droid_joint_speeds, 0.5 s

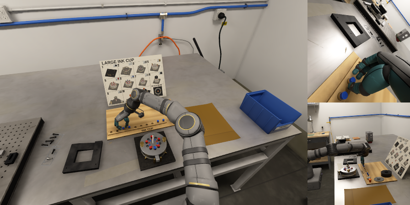R joints 24 72 67 61 -27 65 -73, 568 160 40, 0 0 -100, -3 100 0, 17, tips 13 25 105, 20 55 105, 6 53 106. Torso joints 578. Base. Camera 22 136 660, 73 -21 -65, -27 -96 0

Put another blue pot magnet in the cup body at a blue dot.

[0.01, 0.01, -0.01, 0.02, 0.00, -0.02, -0.01, 0.96, 0.000, 0.002, -0.002, 0.000, -0.013, 0.000, 0.000, -0.006, -0.001, 0.000, 0.000, 0.000, 0.000]
